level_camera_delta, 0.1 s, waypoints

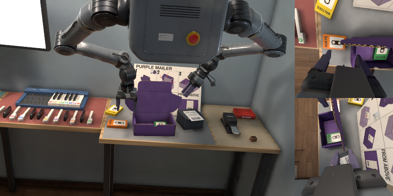R 257 639 1515, -53 85 -5, -10 0 100, 29. L -57 716 1429, 1 99 14, 100 0 -8, 78. Base. Camera 835, 3 41 91, 100 -8 0

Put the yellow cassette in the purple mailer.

R500500500 L426509558500509500500 B500499500
